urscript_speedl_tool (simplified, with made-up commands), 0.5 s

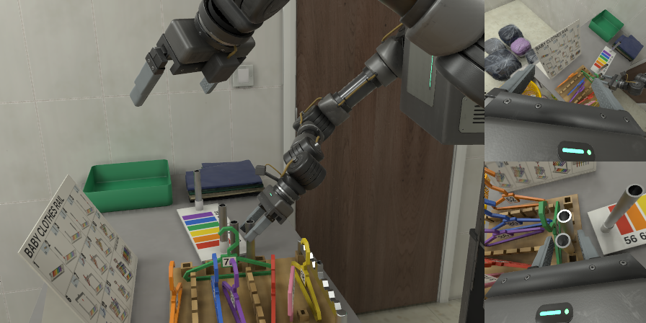R -2 506 1033, -71 69 -16, -22 0 98, 46. L -95 93 640, -54 64 54, 71 0 71, 110. Base. Camera 1472, -1 30 95, 100 3 0

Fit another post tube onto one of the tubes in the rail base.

right: speedl(in_tool([0.000, -0.001, 0.001, 0.00, 0.00, 0.00]), a=5)
right: rq_move(241)
left: speedl(in_tool([0.000, 0.000, 0.000, 0.00, 0.00, 0.00]), a=5)
left: rq_move(0)
set_base([0.000, 0.000, 0.000])
